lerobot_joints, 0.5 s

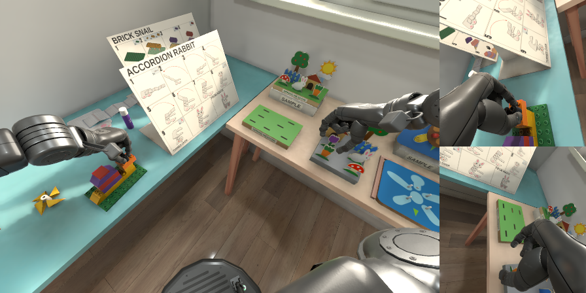R joints 44 138 -52 135 112 -25 6, 300 -439 933, 0 1 -100, 100 0 0, 28, tips 15 17 124, 15 76 125, 6 44 74, -10 40 66, -21 39 60. L joints 103 41 -105 110 61 -49 48, 521 89 823, 1 0 -100, -84 54 -1, 1, tips 16 -36 124, 17 -61 125, 6 -45 63, -10 -42 56, -22 -42 51. Torso joints 195. Base. Camera 138 -33 1272, 56 -28 -78, -38 -92 6
{"right_j1.pos": 44.3, "right_j2.pos": 138.2, "right_j3.pos": -52.0, "right_j4.pos": 134.8, "right_j5.pos": 111.8, "right_j6.pos": -25.2, "right_j7.pos": 6.3, "right_grip.pos": 30, "right_thumb_x.pos": 15.4, "right_thumb_y.pos": 16.8, "right_thumb_z.pos": 124.2, "right_index_x.pos": 15.3, "right_index_y.pos": 76.3, "right_index_z.pos": 125.2, "right_middle_x.pos": 6.3, "right_middle_y.pos": 43.8, "right_middle_z.pos": 73.8, "right_ring_x.pos": -9.8, "right_ring_y.pos": 40.3, "right_ring_z.pos": 66.1, "right_little_x.pos": -21.2, "right_little_y.pos": 38.8, "right_little_z.pos": 59.9, "left_j1.pos": 102.7, "left_j2.pos": 41.3, "left_j3.pos": -104.8, "left_j4.pos": 109.7, "left_j5.pos": 61.0, "left_j6.pos": -49.4, "left_j7.pos": 48.5, "left_grip.pos": 1, "left_thumb_x.pos": 16.0, "left_thumb_y.pos": -36.3, "left_thumb_z.pos": 123.9, "left_index_x.pos": 17.1, "left_index_y.pos": -60.5, "left_index_z.pos": 125.0, "left_middle_x.pos": 6.4, "left_middle_y.pos": -44.8, "left_middle_z.pos": 62.6, "left_ring_x.pos": -9.8, "left_ring_y.pos": -42.5, "left_ring_z.pos": 55.8, "left_little_x.pos": -22.0, "left_little_y.pos": -41.7, "left_little_z.pos": 50.7, "t1.pos": 195.0, "forward.pos": 0.0, "left.pos": 0.0, "turn_left.pos": 0.0}

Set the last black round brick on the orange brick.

{"right_j1.pos": 44.4, "right_j2.pos": 138.2, "right_j3.pos": -51.8, "right_j4.pos": 134.7, "right_j5.pos": 112.0, "right_j6.pos": -25.4, "right_j7.pos": 6.2, "right_grip.pos": 30, "right_thumb_x.pos": 15.5, "right_thumb_y.pos": 16.9, "right_thumb_z.pos": 124.3, "right_index_x.pos": 14.9, "right_index_y.pos": 76.8, "right_index_z.pos": 125.2, "right_middle_x.pos": 6.3, "right_middle_y.pos": 43.8, "right_middle_z.pos": 73.9, "right_ring_x.pos": -9.9, "right_ring_y.pos": 40.4, "right_ring_z.pos": 65.7, "right_little_x.pos": -20.9, "right_little_y.pos": 38.8, "right_little_z.pos": 59.9, "left_j1.pos": 102.3, "left_j2.pos": 40.9, "left_j3.pos": -106.5, "left_j4.pos": 109.3, "left_j5.pos": 59.6, "left_j6.pos": -48.1, "left_j7.pos": 49.6, "left_grip.pos": 0, "left_thumb_x.pos": 17.0, "left_thumb_y.pos": -54.9, "left_thumb_z.pos": 117.0, "left_index_x.pos": 19.2, "left_index_y.pos": -42.4, "left_index_z.pos": 118.1, "left_middle_x.pos": 6.4, "left_middle_y.pos": -44.9, "left_middle_z.pos": 62.6, "left_ring_x.pos": -9.9, "left_ring_y.pos": -42.3, "left_ring_z.pos": 55.8, "left_little_x.pos": -21.5, "left_little_y.pos": -41.3, "left_little_z.pos": 51.3, "t1.pos": 193.7, "forward.pos": 0.0, "left.pos": 0.0, "turn_left.pos": 0.0}
